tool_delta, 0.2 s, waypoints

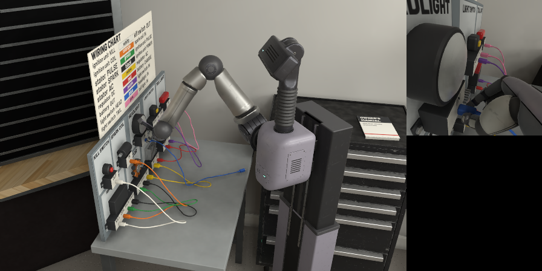R -235 887 1545, -62 74 26, 39 0 92, 1, tips 10 31 103, 13 51 106, 6 38 53, -9 36 47. Base. Camera 1122, 0 49 87, 100 1 0

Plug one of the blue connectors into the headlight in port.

R499503500500500500504t500496500i500502499m500500500r500500500 B500500500
